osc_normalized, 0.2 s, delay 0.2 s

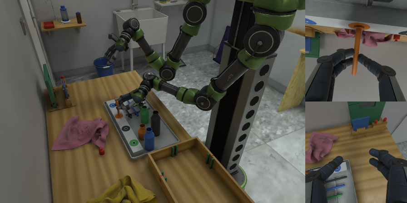R 527 -389 260, 69 -12 -71, -17 -99 0, 56, tips 0 -37 145, 12 36 147, -12 36 147. L 556 -156 97, 95 0 -31, 0 100 -2, 3, tips 0 10 144, 12 -11 145, -12 -10 146. Base. Camera 790 755 786, -35 -74 -58, -90 43 0

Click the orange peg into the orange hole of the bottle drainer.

[0.000, 0.000, 0.000, 0.000, 0.000, 0.000, 0.10, 0.000, 0.000, 0.000, 0.000, 0.000, 0.000, 0.000, 0.000, 0.000, -0.003, -0.003, 0.004, 0.000, 0.000, 0.000, 1.00, 0.000, 0.179, 0.117, 0.000, -0.146, 0.081, 0.000, -0.146, 0.082, 0.000, 0.000, 0.000]
